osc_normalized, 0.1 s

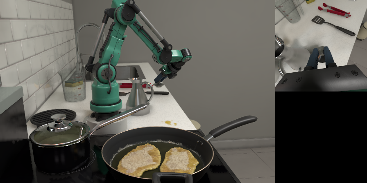R 179 236 119, -56 52 -64, 68 73 0, 15. Camera 202 -867 368, -10 96 -26, 99 10 -2

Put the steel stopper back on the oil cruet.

[-0.072, -0.058, 0.096, -0.002, -0.003, -0.041, 0.99]
